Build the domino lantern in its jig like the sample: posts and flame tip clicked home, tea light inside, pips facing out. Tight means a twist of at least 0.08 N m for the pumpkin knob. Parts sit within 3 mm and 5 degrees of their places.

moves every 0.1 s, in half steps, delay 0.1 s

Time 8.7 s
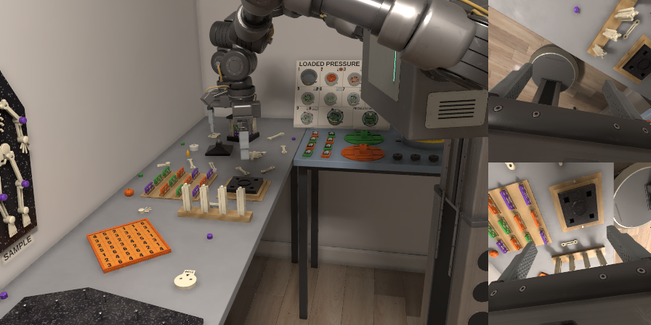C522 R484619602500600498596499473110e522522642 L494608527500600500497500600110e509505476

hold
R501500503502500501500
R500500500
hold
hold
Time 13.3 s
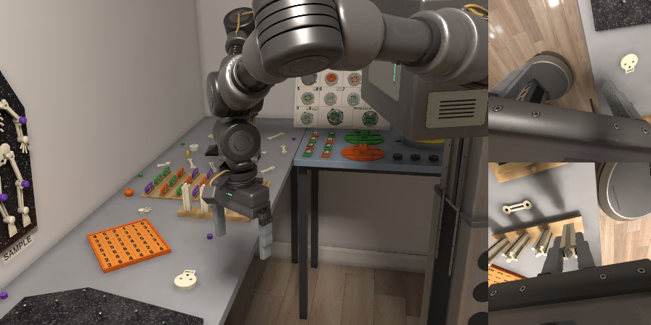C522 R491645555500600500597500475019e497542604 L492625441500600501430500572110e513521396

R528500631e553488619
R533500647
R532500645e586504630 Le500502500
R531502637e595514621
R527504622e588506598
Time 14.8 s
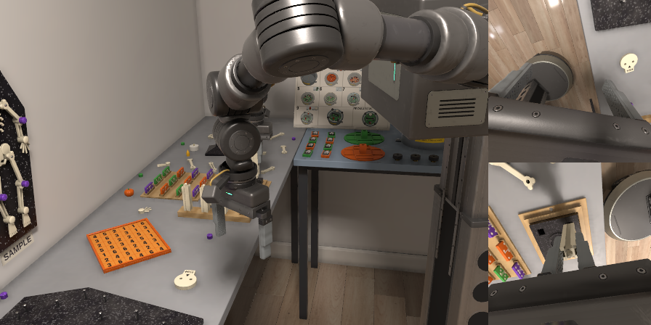C522 R502647605500600500597500474019e527542648 L492625442500600500430500572110e513521395

R499518497
R503518499
R502520501
R499520502
R500522500
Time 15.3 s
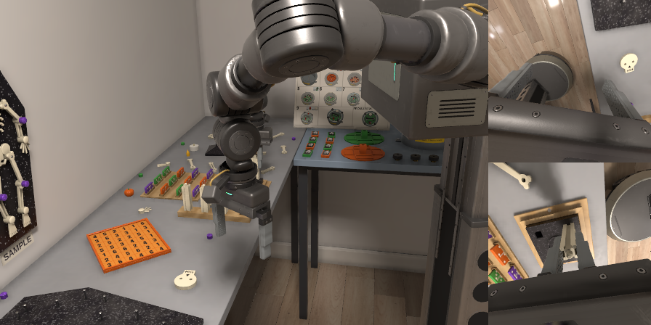C522 R502652604500600500597500474019e525545647 L492625442500600500430500572110e513521396

R500530500
R500538500
R499540502
hold
hold
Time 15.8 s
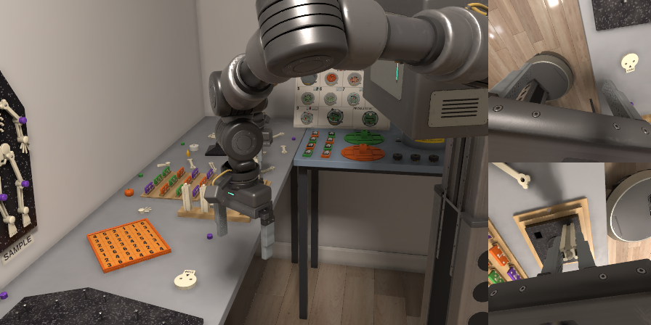C522 R502653604500600500597500474020e525546647 L492625441500600501430499572110e513522396

hold
hold
R499522502
R499512502
R499506502
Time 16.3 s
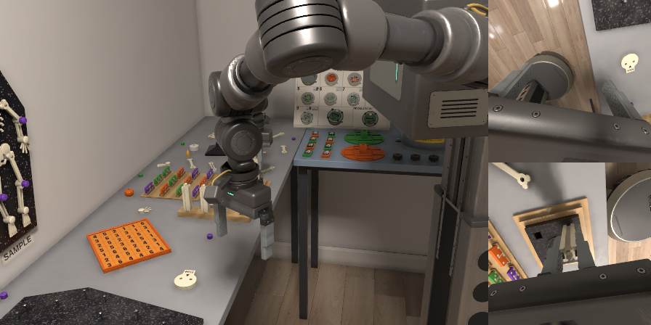C522 R502653604500600500597500474019e525547647 L492625441500600501430499572110e513522396

R499502502500500500515
R499500502
hold
hold
R501494498
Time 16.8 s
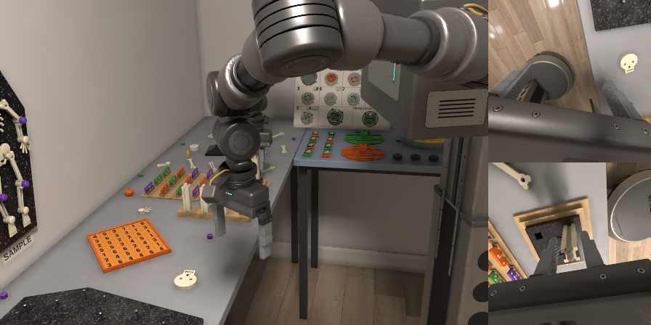C522 R502653604500600500597500474034e526546647 L492625442500600500430500571110e513521395

R501474498
R500450500e505466507 L500500500
R500432500e508456511
R501432498e508458506
R500456496
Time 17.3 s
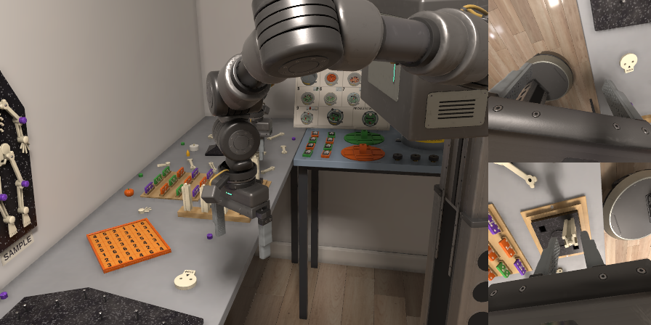C522 R502643604500600500597500474034e527541648 L492625442500600500430500572110e513522395

R494482488
R481498466
R466502437
R451502403
R441500378
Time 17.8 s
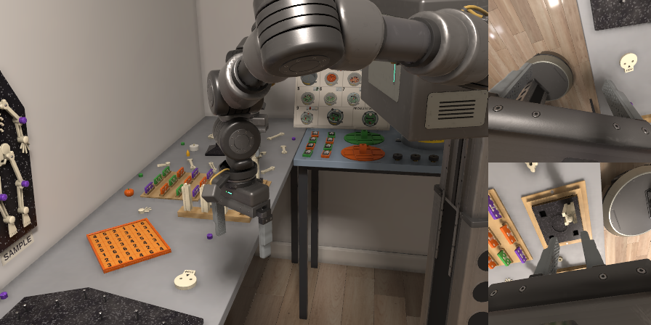C522 R497639596500600500596500474034e522538644 L492625442500600500430500572110e513522395

R434500366e409500380
R432502365e418502376
R436508371e431510376
R445514384498502499500e446516387
R459514416
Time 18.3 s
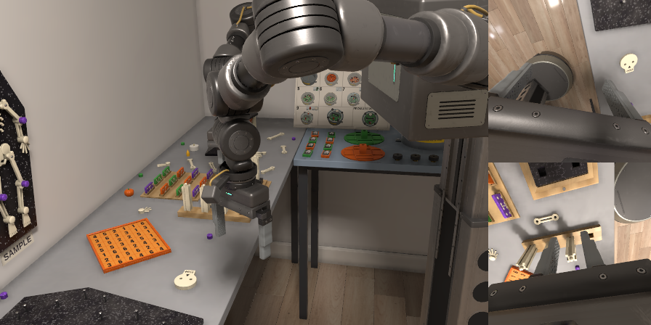C522 R483639567500600500597500474034e501539615 L492625442500600500430500571110e513522395

R472512447
R487508476
hold
hold
hold
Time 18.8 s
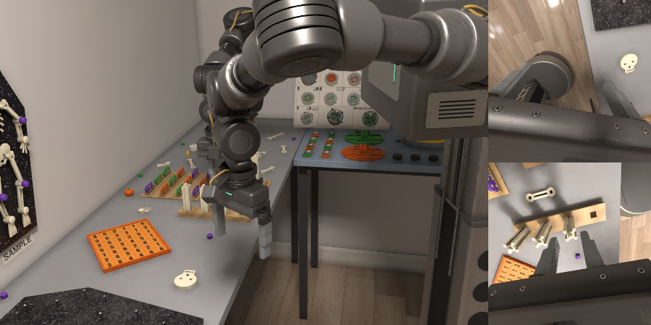C522 R476642554501600500596499473034e497542603 L492625442500600500430500572110e513522395

hold
R501510498502498501500
R503524499
R503540499
R502548501
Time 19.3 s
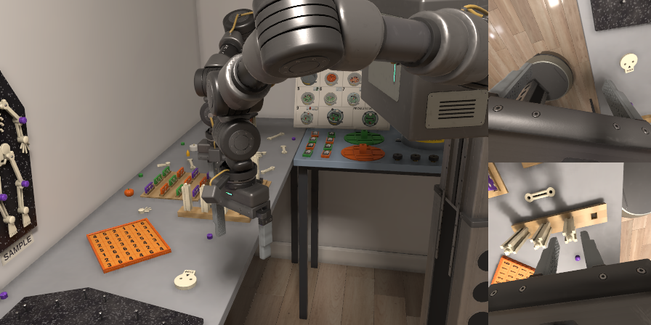C522 R477645554500600500597500474034e496543602 L492625442500600500430500572110e513522395

R500544500
R500534500
R500522500
R503514499499498502466
R500508500
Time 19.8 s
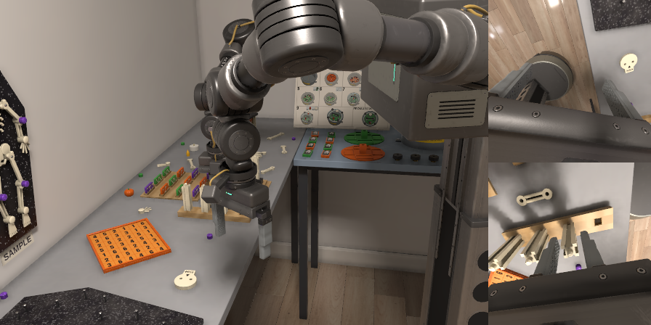C522 R477654554500600500597500474034e496550600 L492625442500600500430500572110e513522395

R500502500
hold
hold
hold
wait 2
R500476500
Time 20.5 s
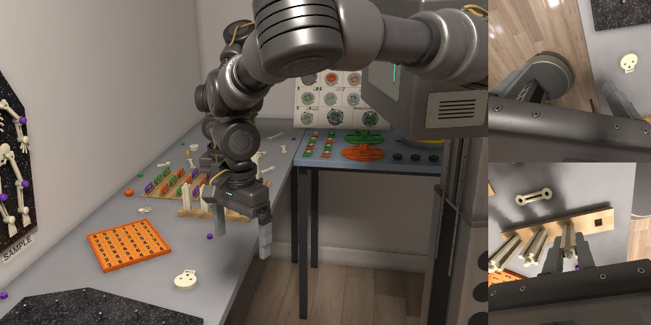C522 R477654554500600500597500475019e497551600 L492625442500600500430500572110e513522395

R500454500
R500450504
R505466513
R508482539e508480533
R512492568501502498500e519480556
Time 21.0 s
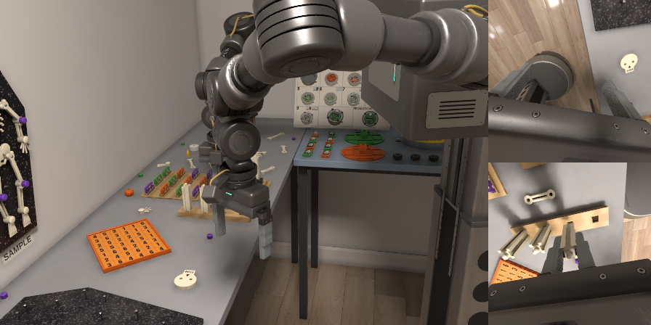C522 R477646555499600500597501475019e497545603 L492625442500600500430500572110e513522395

R518498604
R523500631
R527502646
R527500646
R526502639e570488598 Le502500501
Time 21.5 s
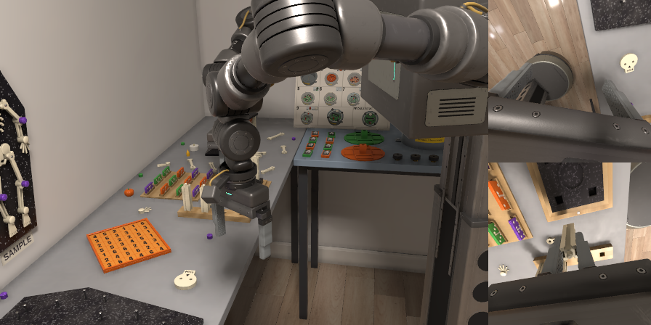C522 R482645584500600500597500474019e506542624 L492625442500600500430500572110e513521396

R522502624e564486580
R515506592e551498556
R509506560e535510537
R506508529
hold
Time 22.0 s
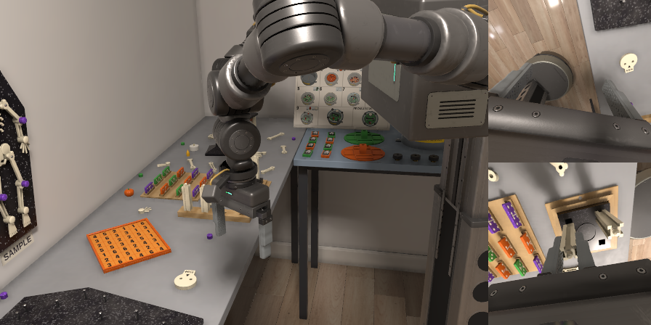C522 R486647608500600500597500474019e521541643 L492625442500600500430500572110e513521396

hold
hold
hold
R503504499500502500500
R503510499497502501500
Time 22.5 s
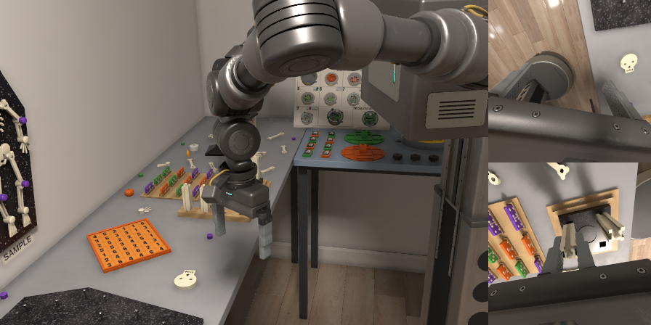C522 R486647608500600501596500474019e521542644 L492625442500600500430500572110e513521396

R503516499
R500518500
R500518500
R500518500
R500520500
